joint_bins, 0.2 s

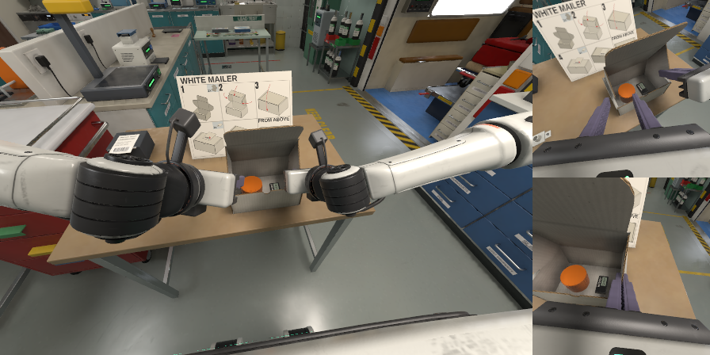R joints 96 42 -114 133 -151 79 105, 500 -146 119, 76 1 -65, 1 -100 -1, 2. L joints 107 33 -103 139 -130 76 97, 434 44 190, 67 -24 -70, -31 -95 3, 52. Torso joints 338. Base. Head -7 48. Camera 148 -10 506, 66 -8 -74, -13 -99 0

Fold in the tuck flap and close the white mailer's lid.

128 128 128 128 127 128 128 7 144 167 136 131 160 78 57 104 129 128 128 128 128 128
